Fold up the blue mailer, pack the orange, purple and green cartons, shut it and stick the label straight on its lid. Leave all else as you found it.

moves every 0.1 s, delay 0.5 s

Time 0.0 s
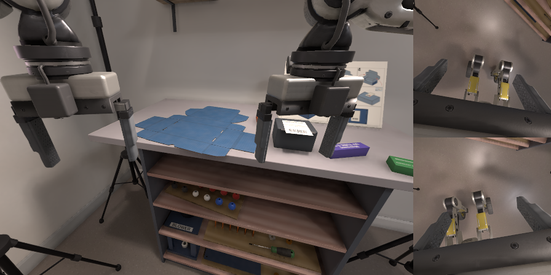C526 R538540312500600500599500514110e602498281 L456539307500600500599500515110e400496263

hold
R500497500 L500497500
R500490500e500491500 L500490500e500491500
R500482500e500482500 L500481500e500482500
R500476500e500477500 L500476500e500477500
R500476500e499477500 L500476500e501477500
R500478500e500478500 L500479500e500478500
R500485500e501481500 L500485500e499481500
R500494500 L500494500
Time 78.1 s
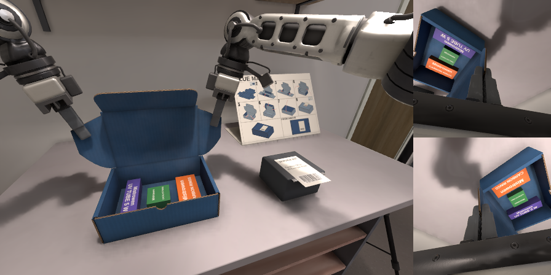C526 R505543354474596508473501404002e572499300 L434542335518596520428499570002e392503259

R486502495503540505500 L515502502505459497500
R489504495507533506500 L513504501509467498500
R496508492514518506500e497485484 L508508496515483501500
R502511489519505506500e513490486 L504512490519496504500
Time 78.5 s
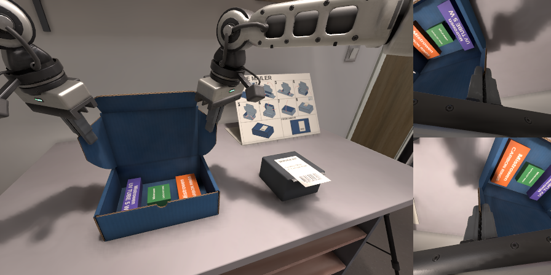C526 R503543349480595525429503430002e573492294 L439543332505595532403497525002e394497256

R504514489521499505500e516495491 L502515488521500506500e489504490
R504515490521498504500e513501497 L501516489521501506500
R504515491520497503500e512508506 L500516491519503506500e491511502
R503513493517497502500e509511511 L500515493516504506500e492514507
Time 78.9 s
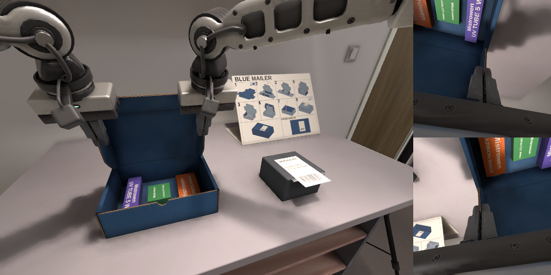C526 R498545346491592539402499478002e564483288 L444544332488591539405500470002e402490258

R502510497513497501500 L500512495512503505500e495511508
R501507498508497500500 L499508497508503504500
hold
hold
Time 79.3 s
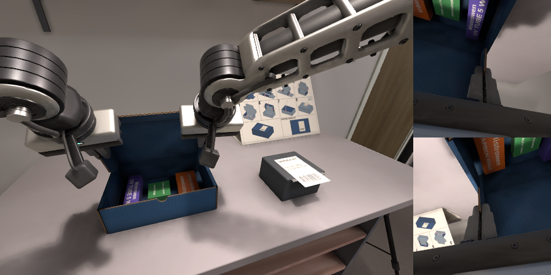C526 R499551341484572568402497479002e571482285 L446550327480572567405503469002e397491254

R500500500500500500500 L500501501
hold
hold
hold
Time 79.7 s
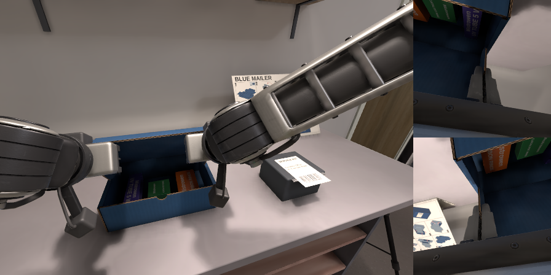C526 R500555339479559578403500474002e572484287 L446555325479559578403500474002e396494256

L500501501500500500540
L500501501500500500540
L500500501500500500540
L500499500500500500528
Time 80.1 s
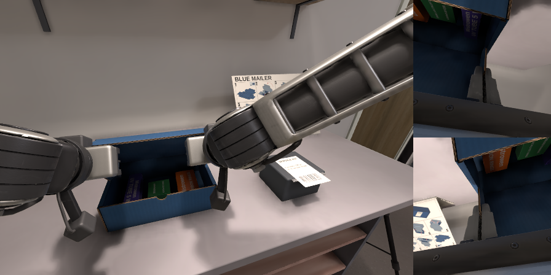C526 R500555339479559578403500474002e572484287 L446555325479559578403500474002e396494256

hold
hold
L500495494499500500500
L501486480496499500500
L490483473493502501500
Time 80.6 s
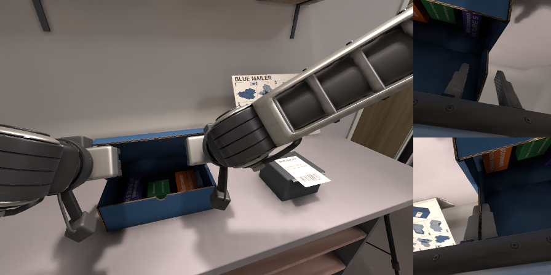C526 R500555339479559578403500474002e572484287 L446555325479559578403500474053e396494256

L468489476489509503500
L459490485487517505500
L472479495488526507500e466543462
L489466504488532511500e485525486
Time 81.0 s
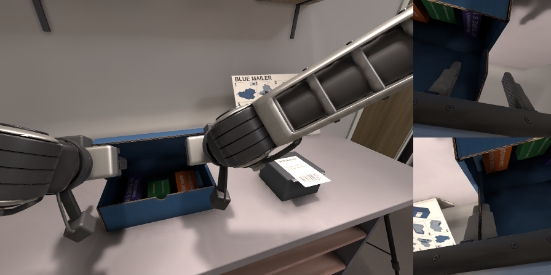C526 R500555339479559578403500474002e572484287 L446554324479559578403500474070e396494255

R500500501 L499459509483534513500
L510460511480534513500
L525469513480533512500
L539483515482531511500
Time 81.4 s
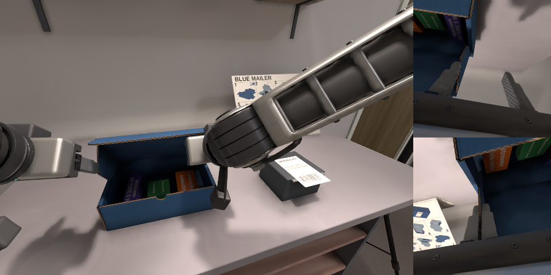C526 R500555339479559578403500474002e572484287 L434547314489570570401492492070e380506234

L552495517483528510500
L559503518484526510500
L561505519484526509500e560485552
L560505519484526509500e569489547
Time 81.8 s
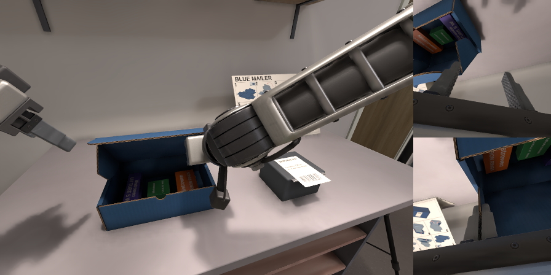C526 R500555339479559578403500474002e572484287 L434532317505584555409481536070e382503237

L559504519485525509500e576498544
L550508515488522508500e567508536
L531515509492514505500e540511522
L513517505497506502500
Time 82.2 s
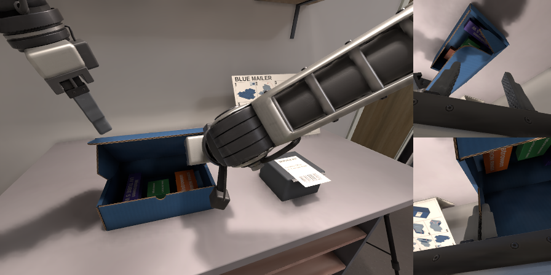C526 R500555339479559578403500474002e572484287 L458529325508597524440486579070e407491264

hold
hold
L500500500
hold
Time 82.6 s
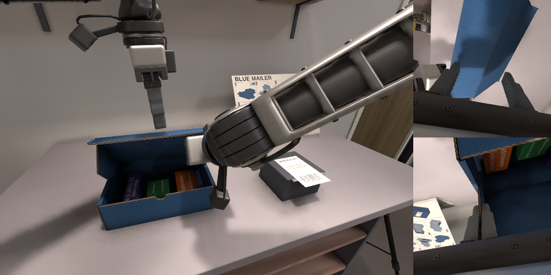C526 R500555339479559578403500474002e572484287 L479531331502600503468498595070e430491278

R500500500500500500518
hold
hold
hold
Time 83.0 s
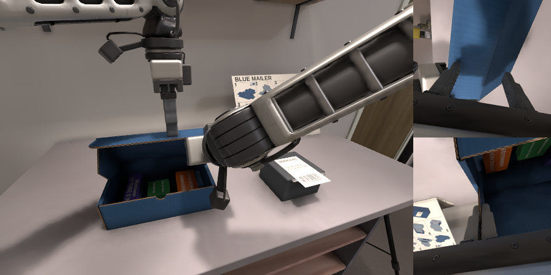C526 R500555339480559578403500474002e572484287 L482536333500600500474500596070e434493281

R502495494
R507486482
R517483481500496501500e534502487
R532489494500490500500e561519487
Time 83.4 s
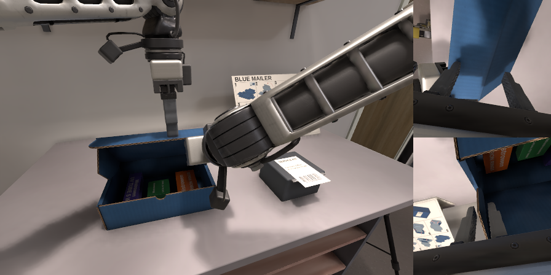C526 R500555339480559578403500474020e572484287 L482536333500600500473500596070e434493280

R536498511500483500500e572535488
R522505522499474500500e561543492
R507508527499470500500
R499507525500474500500
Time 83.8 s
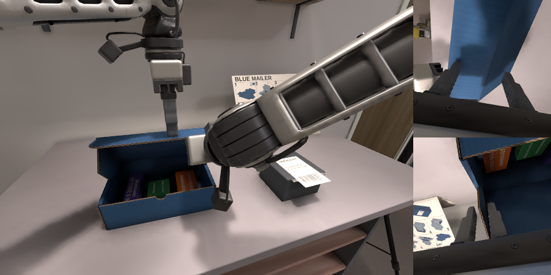C526 R502551335479559578404500474020e579483284 L482536333500600500473500596070e434493280

R496504520501480500500
R495504517501483500500e500508507
R495504517501483499500e503520513
R495504518501482499500e506534518
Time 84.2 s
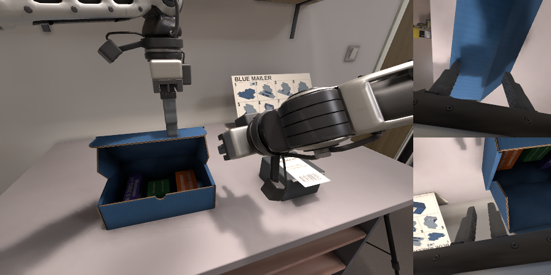C526 R513551340457560567415499447020e603498280 L482535333500600500473500596070e434493281

R495505519501481500500e505545522
R495506519500479500500e500546523
R496506519500478500500
R495506520501477500500
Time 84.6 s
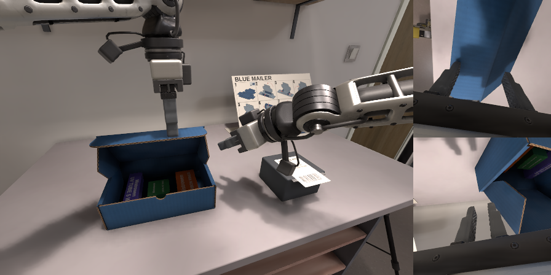C526 R512553349439559552435499424020e604504283 L482535333500600500473500596070e434493281

R495506522501477500500
R495506523501476500500
R495506521501477500500
R495506515501482501500
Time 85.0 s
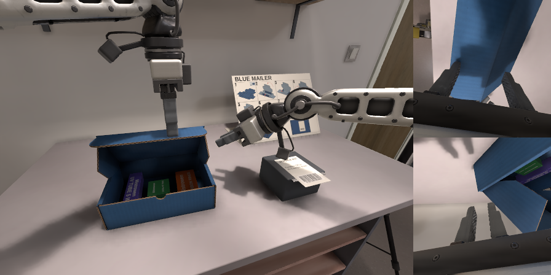C526 R510555357427560533459499409020e604521293 L482535333500600500473500596070e434493280

R495506511501487500500
R496506510501489500500
R496506509501490500500
R496506510500490499500
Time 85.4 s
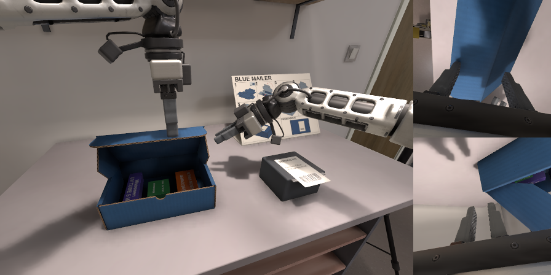C526 R508558365420559510488500401020e594529301 L482535333500600500473500596070e434493280

R489509507500491499500
R473519500500494500500
R460528494500497500500
R454532491
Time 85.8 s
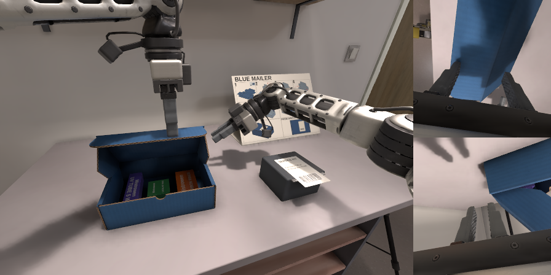C526 R505561371420559490513501401020e575533310 L482535333500600500473500596070e434493280

R456529489499500500500
R467521489
R480512491
R493505496 L500500500
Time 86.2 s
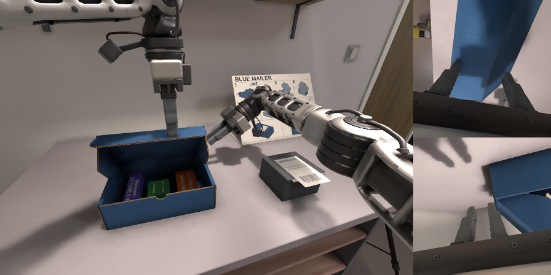C526 R500565372421559481523501403020e560535312 L482535333500600500473500596070e434493280

hold
hold
L500512497500501500500
R500500500 L500523495500503500500
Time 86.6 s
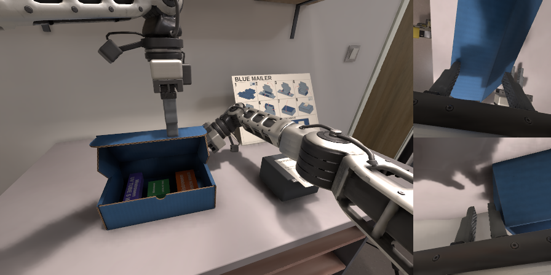C526 R482577368422559480525499403020e553541312 L482535333500600500473500596070e434493280

L500526496
L499524498
L499523500
L499523501502500500500
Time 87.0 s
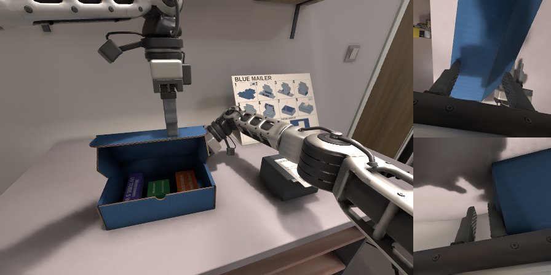C526 R480578367422559480525500403020e554542312 L482535333500600500473500596070e434493280

L499521503504500501500
L499520504506500502500
L499519505507500502500
L499517505508500502500
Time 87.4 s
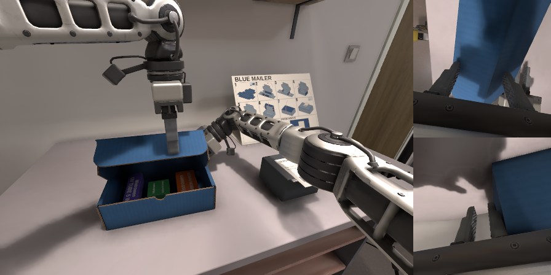C526 R480578367421559480524500403020e554542313 L482546331500600500476500597070e429497282

L499516503509500502500e497495496
L500513500510500502500
L500511498511500502500
L501510497511500503500
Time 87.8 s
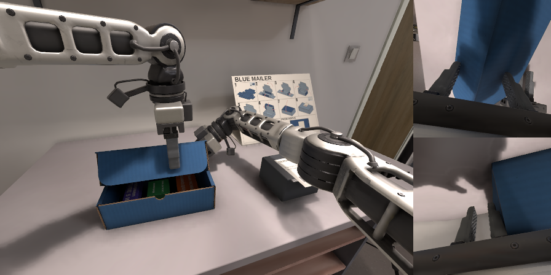C526 R480578367421559480524500403020e554542313 L482553332499600505476495597071e428498282

L501508497509500502500
L501507496505500501500
L501508496498500499500
R503498501 L501509495490500498500
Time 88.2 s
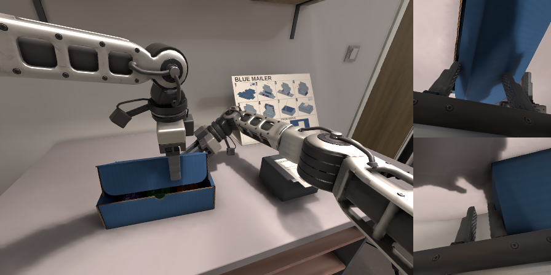C526 R480578367421559480524500403020e554542313 L482560332496599517477483596071e426496281

R519483506 L501509495484500496500
R537466511 L501509496480500496500
R546456512 L501508497480500495500
R546457510501501500500 L501507498482500496500
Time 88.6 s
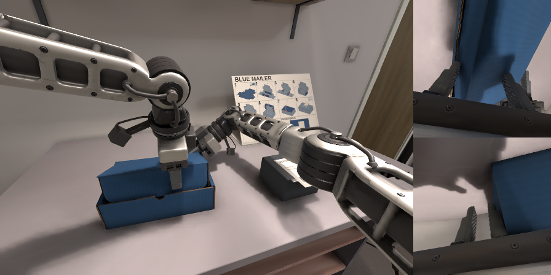C526 R480578367422559480525500403020e554542313 L482563330493596529477470593072e426494279

R546464504503501499500 L501507499488500497500
R545472496506501499500 L500505500
R537484488509501499500e560488484 L498495501
R529494482511501500500 L495483502500500500500
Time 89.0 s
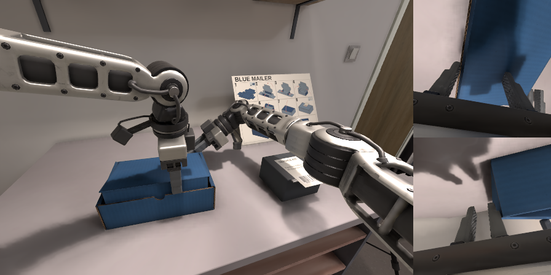C526 R488571369421559480524500403020e557539313 L483566329498599510476490597070e426499282

R525499480511501500500 L493476503
R526499478513501499500 L489477504501500500500
R531500472516502499500 L474485511502500501500e488493492
R537501465519502499500 L459492517503500501500e481497492
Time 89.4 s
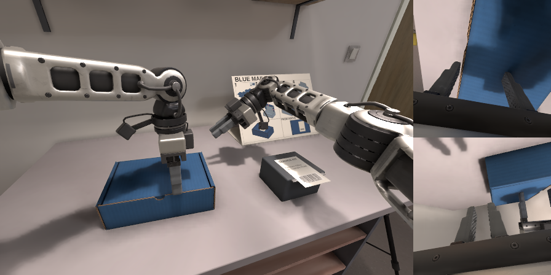C526 R509554370422560486522506403020e578529309 L483568328502600493476507597070e427505286

R541500461521502499500 L451497520504500501500
R544500459522503498500 L450497521504500501500
R546500458523503498500 L465498514
R546500457523502498500
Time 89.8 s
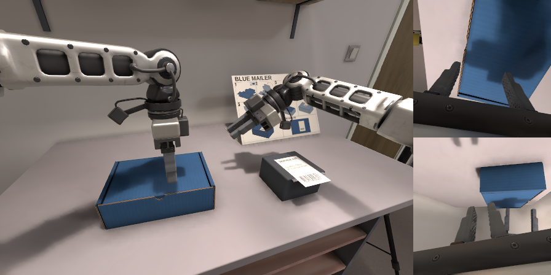C526 R521553361422563499520524405020e601529297 L479559330502600494476506597070e424501283

R546500458522502499500
R546500458522503499500 L501500500
R543502461523503498500e503522418
R538507465522503498500
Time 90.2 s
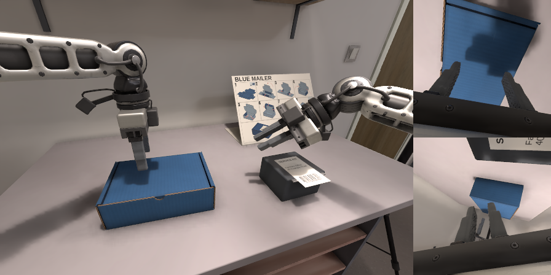C526 R537553347423561520517549414020e619532278 L461558337501600499476501597070e416503280

R525525480514501499500
R512542494
R504534502
R502514501
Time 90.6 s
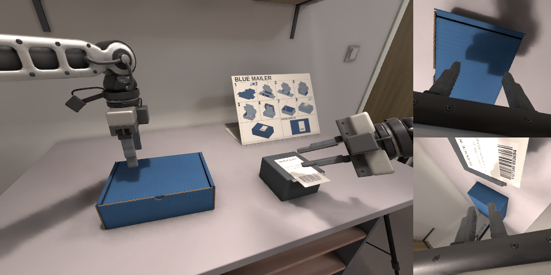C526 R557553330426552543514575435020e630539243 L457557339500600499476501597070e415503280

R500502500
hold
R500500502500500500510
R498502511
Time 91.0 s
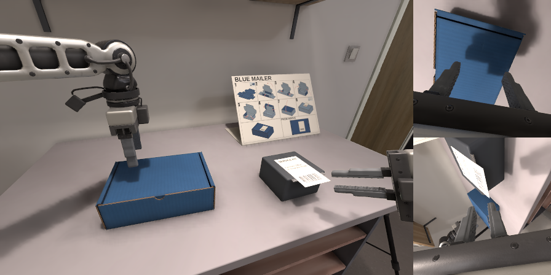C526 R568565320428542555514587452020e628546221 L457557339500600499476501597070e415503280

R495504521
R494503524
R495499519
R497497511500500500500
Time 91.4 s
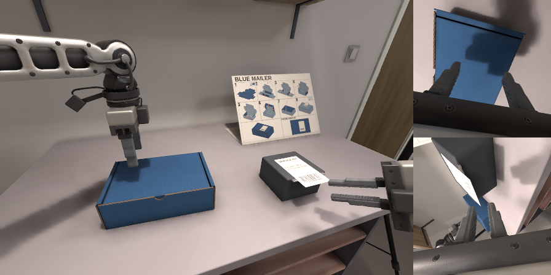C526 R568566321428542555514587452020e628546221 L457557339500600499476501597070e415503280

hold
hold
R500500500
R500500500500500500470
